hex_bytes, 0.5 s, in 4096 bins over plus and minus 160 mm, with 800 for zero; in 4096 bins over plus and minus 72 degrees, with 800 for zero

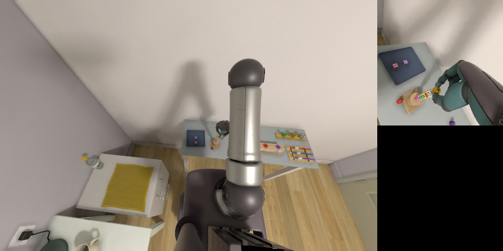R 210 808 436, 0 100 0, -46 0 89, 6, tips 15 31 124, 19 59 126, 7 45 63, -10 42 57, -22 41 52. Base. Head 5 59. Camera 998, 0 85 52, 100 0 0

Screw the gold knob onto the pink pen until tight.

7FE8047FF7FF7FFD88FFF8107F580D8008008008008008008058127FA7F88167EC800800800800800
